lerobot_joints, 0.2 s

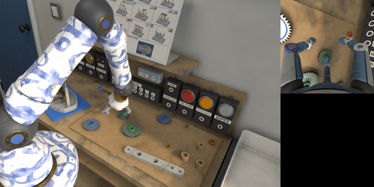R joints 21 38 15 120 76 22 -66, 531 51 52, 35 45 -83, 92 -34 20, 70, tips 0 -43 147, 37 21 147, -38 21 146. Torso joints 581. Base. Camera -122 -467 685, 72 43 -55, 54 -84 7
{"j1.pos": 21.5, "j2.pos": 38.5, "j3.pos": 14.6, "j4.pos": 120.4, "j5.pos": 75.8, "j6.pos": 22.0, "j7.pos": -65.8, "grip.pos": 49, "thumb_x.pos": 0.0, "thumb_y.pos": -43.0, "thumb_z.pos": 146.8, "index_x.pos": 36.8, "index_y.pos": 21.1, "index_z.pos": 147.0, "middle_x.pos": -37.9, "middle_y.pos": 20.6, "middle_z.pos": 146.4, "t1.pos": 580.8, "forward.pos": 0.0, "left.pos": 0.0, "turn_left.pos": 0.0}

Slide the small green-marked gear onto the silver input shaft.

{"j1.pos": 20.9, "j2.pos": 37.3, "j3.pos": 13.8, "j4.pos": 120.3, "j5.pos": 73.6, "j6.pos": 23.2, "j7.pos": -62.8, "grip.pos": 50, "thumb_x.pos": 0.0, "thumb_y.pos": -43.2, "thumb_z.pos": 146.8, "index_x.pos": 37.0, "index_y.pos": 21.4, "index_z.pos": 147.0, "middle_x.pos": -40.4, "middle_y.pos": 19.0, "middle_z.pos": 146.8, "t1.pos": 580.9, "forward.pos": 0.0, "left.pos": -0.2, "turn_left.pos": 0.0}
